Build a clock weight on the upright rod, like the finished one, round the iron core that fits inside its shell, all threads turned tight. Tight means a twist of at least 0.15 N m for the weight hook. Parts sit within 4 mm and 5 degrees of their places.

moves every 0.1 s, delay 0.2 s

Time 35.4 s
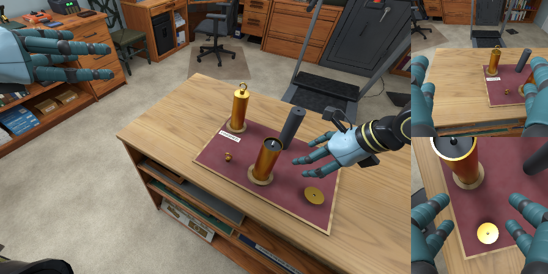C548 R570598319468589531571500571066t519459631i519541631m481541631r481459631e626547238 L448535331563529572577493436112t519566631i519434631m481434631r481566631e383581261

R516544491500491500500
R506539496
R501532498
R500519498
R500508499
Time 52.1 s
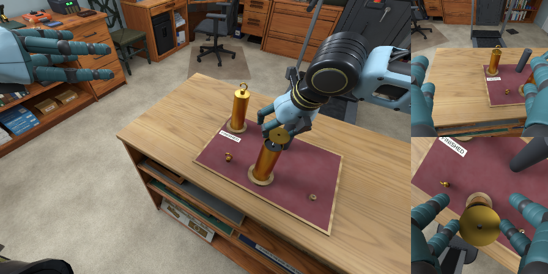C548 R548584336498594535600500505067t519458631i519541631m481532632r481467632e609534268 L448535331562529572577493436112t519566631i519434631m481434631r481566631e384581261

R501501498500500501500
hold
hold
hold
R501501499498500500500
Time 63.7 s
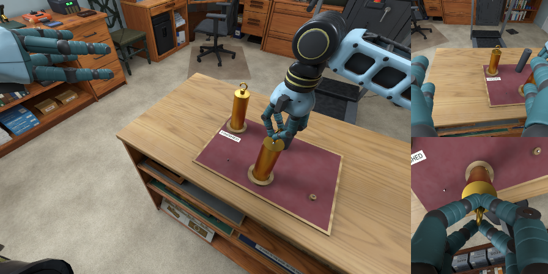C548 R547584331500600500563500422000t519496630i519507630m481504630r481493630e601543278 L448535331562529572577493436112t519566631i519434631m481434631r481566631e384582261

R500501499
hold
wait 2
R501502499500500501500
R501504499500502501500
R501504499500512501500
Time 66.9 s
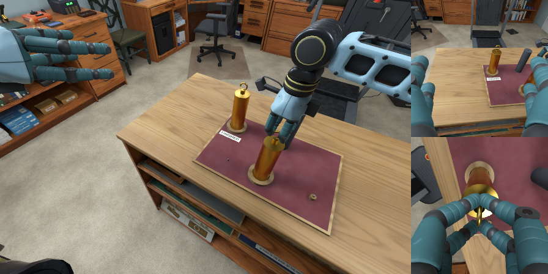C548 R548586332500600500574500567000t519496631i519506630m481504630r481493630e601536276 L448534331563529572577493436112t519566631i519434631m481434631r481566631e384581261

R501500498500572500500
R501500499500568500500
R501500499500548500500e498494499
R501500499500525500500
hold
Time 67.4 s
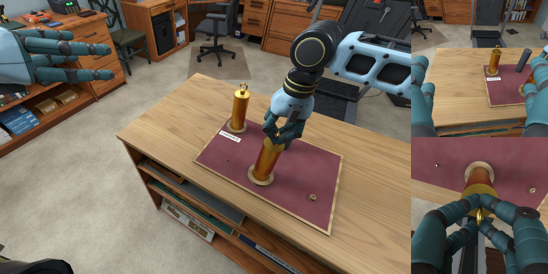C548 R548587331500600500594500465000t519496631i519506630m481504630r481493630e601533275 L448535331562529572577493436112t519566631i519434631m481434631r481566631e384582261

hold
hold
R501501498500497501500t500502499i500497498m500496498r500504498
R501501498500492501500t500501500i500499500m500499500r500501500
R502501498500483500500t500499500i500501500m500501500r500499500
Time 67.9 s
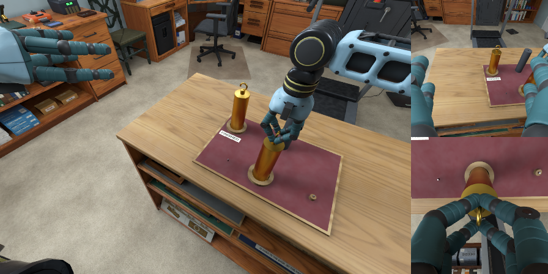C548 R548586331500600500584500445000t519496631i519506630m481504630r481493630e600532275 L448535331562529572577493436112t519566631i519434631m481434631r481566631e384581261

R502500498500472500500t500497500i500503500m500504500r500497500
R501500499500457500500t500494500i500505500m500506500r500496500
R501500499500443500500t500483500i500516500m500516500r500485499e500505502
R501500499500435500500i500518499r500483499
R501499499500432500500t500490500i500510500m500511500r500489500
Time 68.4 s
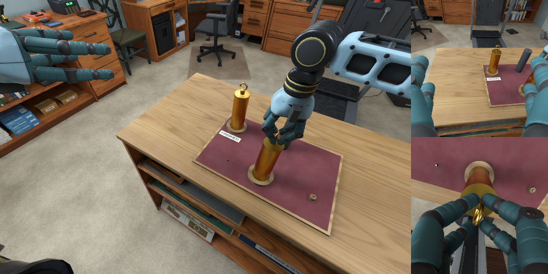C548 R548587331500600500598500483004t519491631i519511631m481509630r481488631e601533275 L448535331563529572577493436112t519566631i519434631m481434631r481566631e384581261

R501500499500432500500i500502500r500498500
R501500499500431501500r500502501e500505501
R499500500501431501500
R497499500501431501500
R495499499501431500500
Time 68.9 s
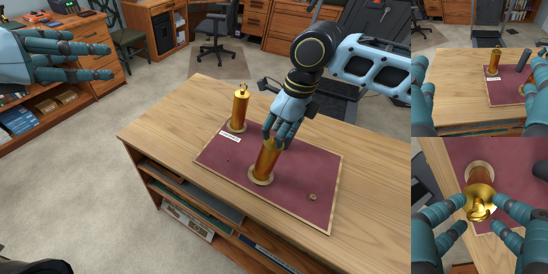C548 R548587331500600499565501576028t519478631i519522631m481522631r481477631e601536276 L448535331562529572577493436112t519566631i519434631m481434631r481566631e384581261

R495499496500432500500e498505503
R496499494500432500500e498501502
R497499492500431500500
R500499491500431500500
R502500490500431500500
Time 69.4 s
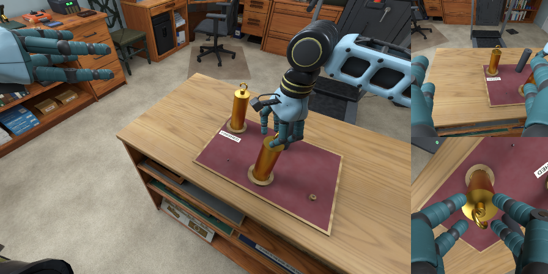C548 R546586331500600500466500594028t519478631i519522631m481522631r481478631e600538277 L448535331562529572577493436112t519566631i519434631m481434631r481566631e384581261

R505500490500432500500e507506496
R507500491500432501500e508502494
R509499494500431500500
R511499498501431500500
R511499501501431500500
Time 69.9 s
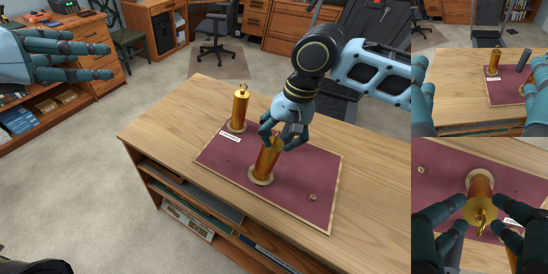C548 R547587327499600500401499516028t519478631i519522631m481522631r481478631e603540276 L448535331563529572577493436112t519566631i519434631m481434631r481566631e384582261

R511500504500432500500
R509500505500432500500e500504501
R507500507500431500500e498501502
R505499508501431500500e497502503
R504500509501431500500e495501504
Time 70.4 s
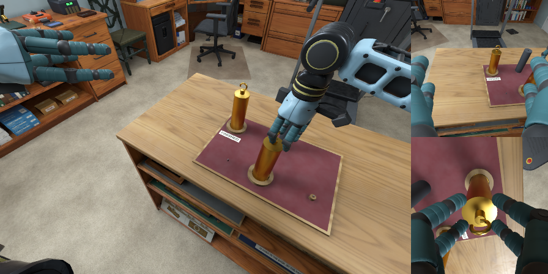C548 R551587329499600499437499422028t519478631i519522631m481522631r481478631e605543275 L448535331562529572577493436112t519566631i519434631m481434631r481566631e384582261

R501500510501431500500
R500500509501435500500
R499499506501455500500
R500499502501477500500
hold
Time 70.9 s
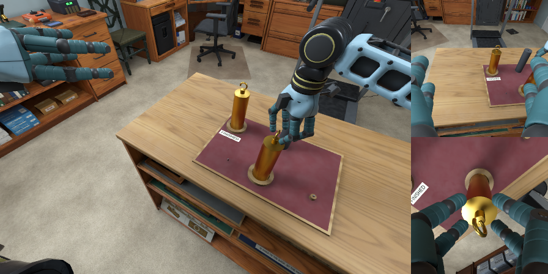C548 R552586333500600499534500406028t519478631i519522631m481522631r481478631e603543276 L448534331562529572577493436112t519566631i519434631m481434631r481566631e383581261

hold
hold
Rt500504500i500496500m500496500r500506499
R500499499r500506499
Rt500504500i500496500m500496500r500505500
R500499498t500504500i500496500m500496500r500504500
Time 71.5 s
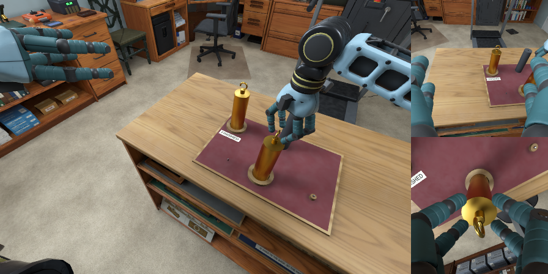C548 R552586334500600500545500411026t519479631i519521631m481522631r481479631e602544277 L448534331562529572577493436112t519566631i519434631m481434631r481566631e383581261

R500500498500501500500t500504500i500496500m500496500r500504500
Rt500504500i500496500m500496500r500505500
Rt500504500i500496500m500496500r500504500
R501499499500501500500t500504500i500496500m500496500r500504500
R501499498500507500500t500504500i500496500m500496500r500504500
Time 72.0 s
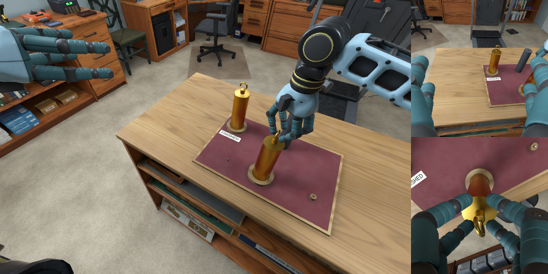C548 R552586334500600500545500411013t519485631i519515631m481515631r481486631e602544277 L448534331562529572577493436112t519566631i519434631m481434631r481566631e383581261

R502499496500516500500t500504500i500496500m500496500r500504500
R502500493500535500500t500504500i500496500m500496500r500504500e504498497
R502500490500554500500t500504500i500496500m500496500r500505500e506497495
R501499488500566500500t500504500i500496500m500496500r500505500e506495494
R499499487500570500500i500496500m500495500e504496496
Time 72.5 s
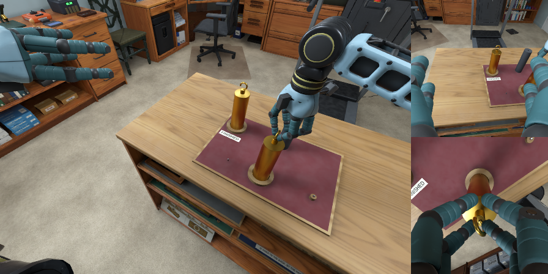C548 R552586333500600500527500404001t519492631i519509631m481510631r481491631e603544276 L448534331563529572577493436112t519566631i519434631m481434631r481566631e384581261

R496499488499571500500t500501500i500499500m500498500r500503499e502498498
R494499490499571500500t500504499i500494498m500494498r500507497e500495499
R492500492500571500500t500504498m500494497
R491499493500571500500r500507497
R490499495500572501500t500504498r500507497
